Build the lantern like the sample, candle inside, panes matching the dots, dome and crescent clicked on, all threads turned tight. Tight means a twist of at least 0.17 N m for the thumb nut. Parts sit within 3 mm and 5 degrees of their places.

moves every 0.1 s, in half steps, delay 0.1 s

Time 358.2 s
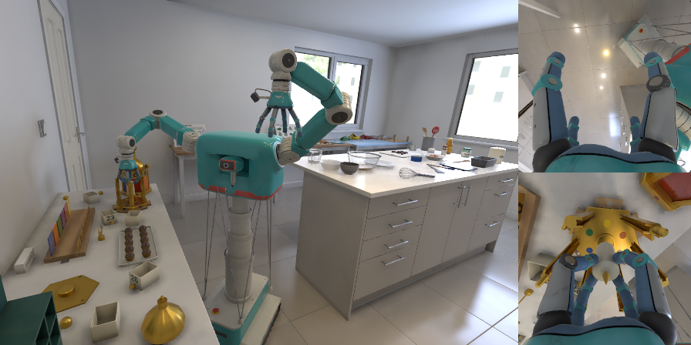C515 R333613577499600500595501530032t500479623i524500623m500524623r478500623e350530641 L517523465501600501408500539126t500573623i573500623m500427623r427500623e573501497

R500516502t500511495i485501493m502484493r513501494
R500506500t500509496i487501495m502487495r510501496
Rm502487495
R500498502m502487495
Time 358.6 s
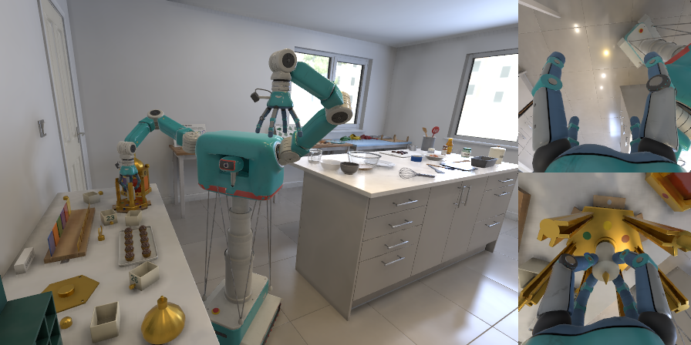C515 R333617577499600500595501530032t500479623i524500623m500524623r478500623e349530640 L517523465501600501408500539126t500573623i573500623m500427623r427500623e573501497

Rm502487495
Rm502487495
Rm502487495
Rm502487495
Rm502487495
Rm502487495
Rm502487495
Rm502487495
Rm502487495r510501496
R500500500502500500500m502487495r510501496
R500504502i487501495m502487495r510501496
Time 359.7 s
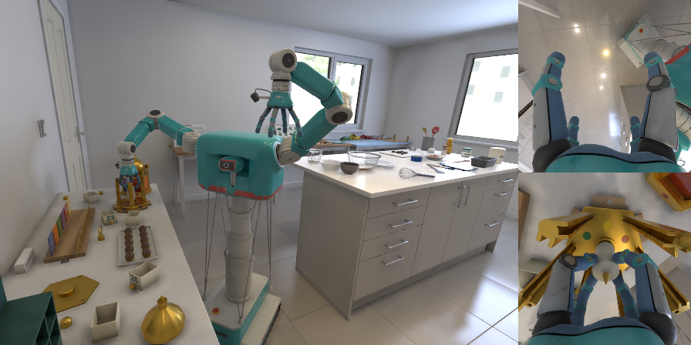C515 R333617577499600500595501530032t500479623i524500623m500524623r478500623e349530639 L517523465501600501408500539126t500573623i573500623m500427623r427500623e573501497

R500506502i487501495m502487495r510501496
R500506502i487501495m502487495r510501496
R500506500500500502500i487501495m502487495r510501496
R500508500i487501495m502487495r510501496
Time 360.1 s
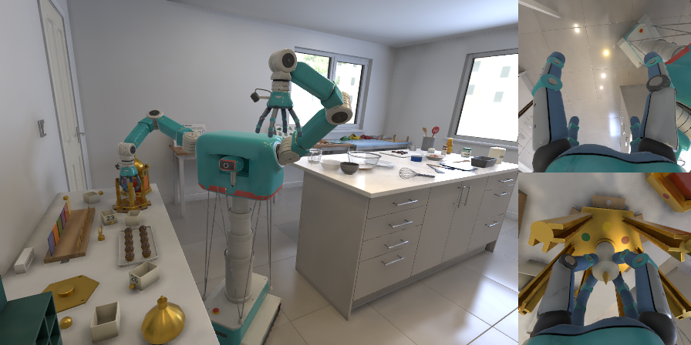C515 R333618577499600501595501530032t500479623i524500623m500524623r478500623e348531639 L517523465501600501408500539126t500573623i573500623m500427623r427500623e573501497

R500506500i487501495m502487495r510501496
R500506500i487501495m502487495r510501496
Ri487501495m502487495r510501496
R500496502t500510496i485501494m503485494r512501495
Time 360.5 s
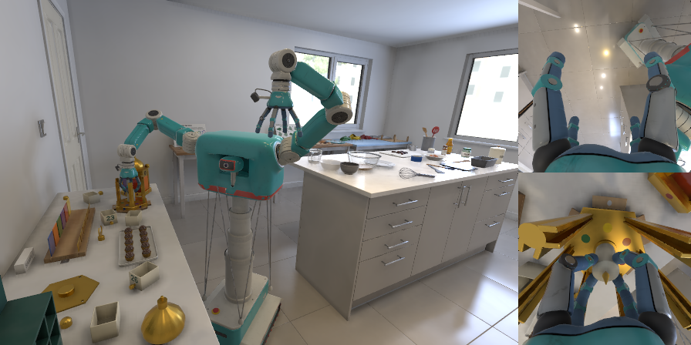C515 R333620577498600501595501530032t500479623i524500623m500524623r478500622e348531638 L517523465501600501408500539126t500573623i573500623m500427623r427500623e573501497

Rt500511496i485501494m503484494r513501495
Ri485501494m503484494r513501495
Ri485501494m503484494r513501495
Ri485501494m503484494r513501495
